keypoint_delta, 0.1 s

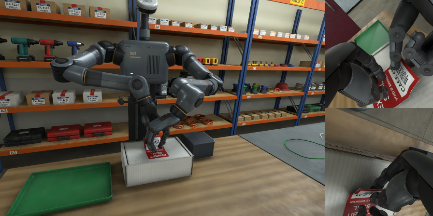R -25 319 638, 23 64 -74, 37 64 67, 0, tips 17 36 124, 24 52 125, 6 45 66, -13 42 59. L -8 324 586, -6 100 1, 96 5 29, 11, tips 17 -33 123, 25 -61 125, 6 -61 124, -14 -61 121. Base. Camera 439, 1 29 96, 100 -4 0

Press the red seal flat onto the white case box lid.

R499498497499497496502503502t500493500i501513501m500499503r500499503 L500500501504501501496500498t500500500i500500500m500500500r500500500
